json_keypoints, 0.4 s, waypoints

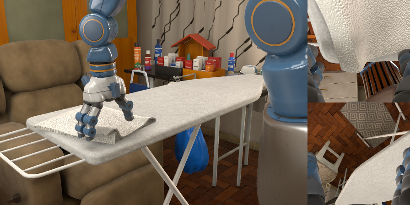R 439 3 1092, 0 0 -100, 0 100 0, 115, tips 0 -72 116, 15 70 117, -15 70 117. L 203 513 931, 3 -4 -100, 73 -68 5, 110, tips 0 67 116, 15 -65 117, -15 -65 117. Camera -496 401 1179, 96 0 -28, 0 -100 -1
{"right": {"points": [439.0, 2.9, 1211.8, 438.9, -64.5, 1091.8, 438.9, 70.1, 1091.8], "thumb": [0.0, -71.6, 115.8], "index": [15.3, 70.4, 117.4], "middle": [-15.3, 70.4, 117.4]}, "left": {"points": [198.7, 517.5, 1050.5, 250.3, 468.8, 933.9, 155.0, 557.0, 927.4], "thumb": [0.0, 67.3, 115.9], "index": [15.2, -65.4, 117.3], "middle": [-15.1, -65.3, 117.3]}}

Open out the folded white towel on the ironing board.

{"right": {"points": [439.1, 2.9, 1211.8, 439.0, -64.4, 1091.8, 439.1, 70.2, 1091.7]}, "left": {"points": [221.2, 514.1, 1097.3, 259.0, 460.3, 977.7, 184.0, 566.7, 976.9], "index": [15.2, -65.8, 117.1], "middle": [-15.1, -66.1, 117.7]}}
